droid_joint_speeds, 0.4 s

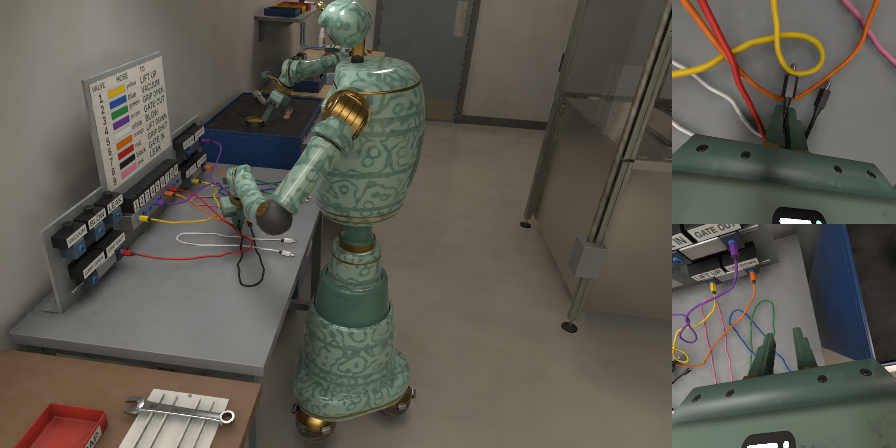R joints 107 87 -107 134 87 -80 75, 411 -363 254, 50 0 -87, 0 -100 1, 26. L joints 34 37 -62 110 68 -85 27, 388 110 23, 18 -28 -94, -85 -53 -1, 5. Torso joints 421. Base. Camera -84 1515 827, 9 -88 -47, -99 -13 5

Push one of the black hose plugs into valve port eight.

[0.00, 0.00, 0.00, -0.01, 0.00, 0.00, 0.00, 0.77, -0.09, 0.18, 0.02, 0.15, -0.02, 0.07, -0.02, 0.77, 0.000, 0.000, 0.000, 0.000]
